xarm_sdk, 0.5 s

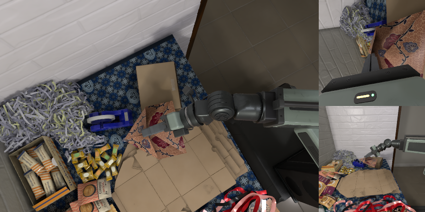R 383 658 173, 19 82 -55, -14 -53 -84, 1. Camera 316 651 988, 15 -9 -99, -50 -87 0
arm.set_servo_cartesian([383.3, 658.0, 172.9, -123.2, 0.8, -13.4])
arm.set_gripper_position(11)

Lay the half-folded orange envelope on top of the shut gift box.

arm.set_servo_cartesian([486.8, 601.7, 168.8, -124.4, 0.2, -19.3])
arm.set_gripper_position(0)
